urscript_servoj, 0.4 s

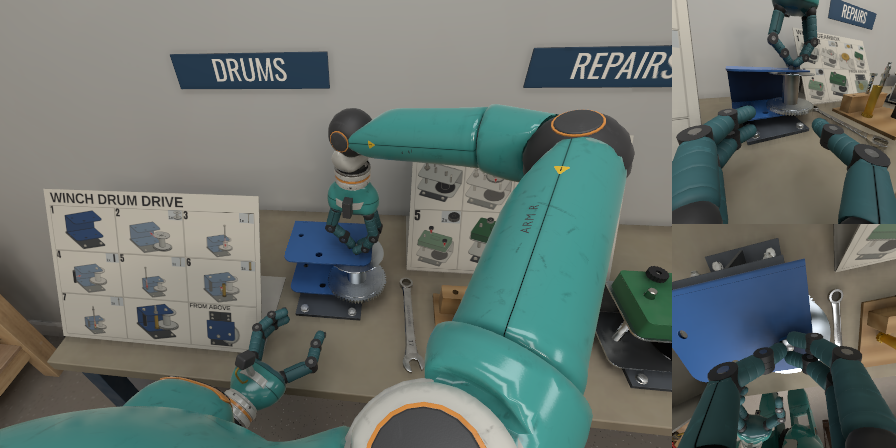R joints 102 67 -89 96 -79 77 -20, 504 -239 142, -1 1 -100, -37 -93 -1, 0, tips 0 -5 140, 12 11 145, -12 8 144. L joints 13 11 -55 112 -56 -26 148, 375 -122 76, 79 -61 0, -61 -79 -1, 62, tips 0 40 146, 12 -39 147, -12 -39 147. Torso joints 464. Base. Camera -11 -182 648, 75 -4 -66, -10 -99 -6
servoj([1.7767, 1.1760, -1.5614, 1.6736, -1.3739, 1.3447, -0.3537]) # right
rq_move(255) # right
set_thumb([0.000, -0.005, 0.140]) # right
set_index([0.012, 0.011, 0.145]) # right
set_middle([-0.012, 0.008, 0.144]) # right
servoj([0.2203, 0.1870, -0.9559, 1.9596, -0.9750, -0.4563, 2.5814]) # left
rq_move(130) # left
set_thumb([0.000, 0.040, 0.146]) # left
set_index([0.012, -0.039, 0.147]) # left
set_middle([-0.012, -0.039, 0.147]) # left
set_torso([0.464])
set_base([0.000, 0.000, 0.0000])

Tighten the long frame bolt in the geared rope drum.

servoj([1.7743, 1.1733, -1.5656, 1.6713, -1.3775, 1.3450, -0.3493]) # right
rq_move(199) # right
set_thumb([0.000, -0.025, 0.147]) # right
set_index([0.012, 0.020, 0.147]) # right
set_middle([-0.012, 0.021, 0.147]) # right
servoj([0.2235, 0.1876, -0.9556, 1.9606, -0.9721, -0.4579, 2.5798]) # left
rq_move(128) # left
set_thumb([0.000, 0.041, 0.146]) # left
